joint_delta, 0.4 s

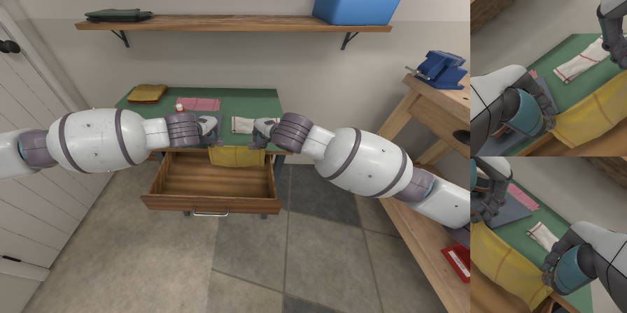R joints 90 44 -64 120 24 -73 59, 760 -74 788, 25 5 -97, 95 19 26, 0, tips 22 52 151, 30 68 154, 7 66 152. L joints 110 50 -88 120 26 -67 76, 770 114 786, 26 -2 -96, -96 11 -26, 0, tips 22 -50 152, 29 -70 154, 6 -68 153. Torso joints 288. Base. Head 2 46. Camera 256 3 1238, 69 2 -72, 3 -100 0

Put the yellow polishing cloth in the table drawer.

R485505487503478512513500t502516494i499488495m500498499 L485501488502474505516500t502481493i500515494m500504498 B500500500
